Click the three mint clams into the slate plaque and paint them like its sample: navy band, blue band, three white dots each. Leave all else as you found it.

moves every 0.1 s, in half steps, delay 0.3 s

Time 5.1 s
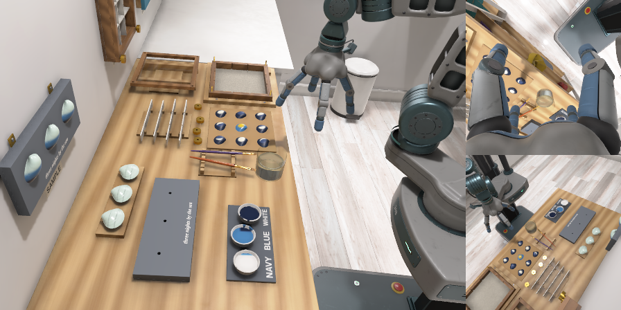C540 R565626457500600500493500400160t500407658i593500658m500593658r407500658e630546429

hold
B505500500
B518500500
B533500500
B541500500
B539500500
B528500500
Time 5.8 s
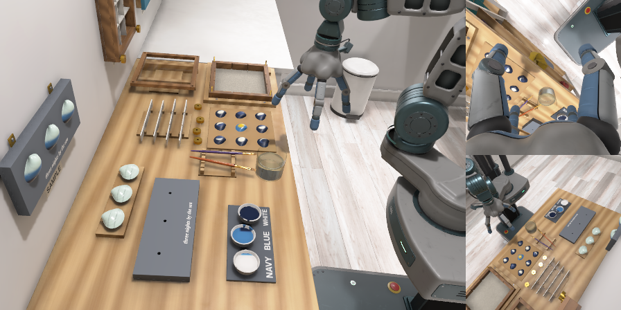C540 R561626458500600500493500400160t500407658i593500658m500593658r407500658e627546430

B512500500
hold
hold
hold
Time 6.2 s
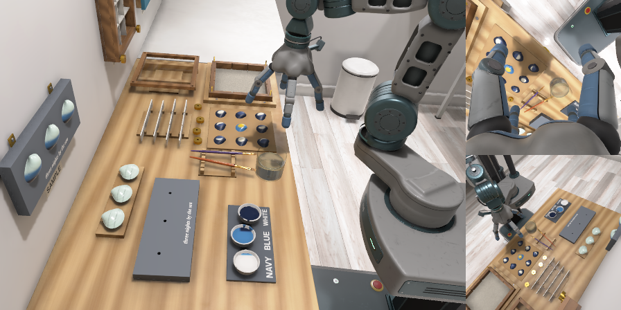C540 R545626459500600500493500400160t500407658i593500658m500593658r407500658e611546431

hold
hold
R500498500
R500490500e500490500
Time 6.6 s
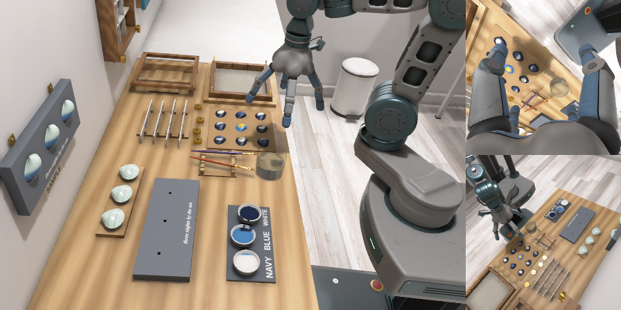C540 R546626459500600500493500400160t500407658i593500658m500593658r407500658e611546431

R500474500e500474500
R500460500e500462500
R500452500e502458499
R500450500e502458499
